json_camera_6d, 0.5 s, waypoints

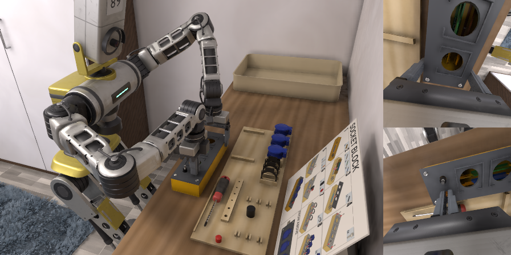R 11 133 1014, 4 86 52, 39 -49 78, 6. L 80 48 1205, 4 86 51, -92 -17 36, 96. Base. Camera 707, -4 -86 -51
{"right": {"position": [0.011, 0.133, 1.014], "rotation": [-0.921, -0.166, 0.353, 0.388, -0.490, 0.781], "gripper": 0.006}, "left": {"position": [0.080, 0.048, 1.205], "rotation": [-0.393, 0.483, -0.783, -0.919, -0.169, 0.356], "gripper": 0.096}, "base": [0.000, 0.000, 0.000]}

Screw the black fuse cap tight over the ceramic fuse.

{"right": {"position": [0.011, 0.135, 1.015], "rotation": [-0.921, -0.166, 0.353, 0.388, -0.490, 0.781], "gripper": 0.021}, "left": {"position": [0.080, 0.048, 1.204], "rotation": [-0.394, 0.483, -0.782, -0.918, -0.172, 0.356], "gripper": 0.056}, "base": [0.000, 0.000, 0.000]}
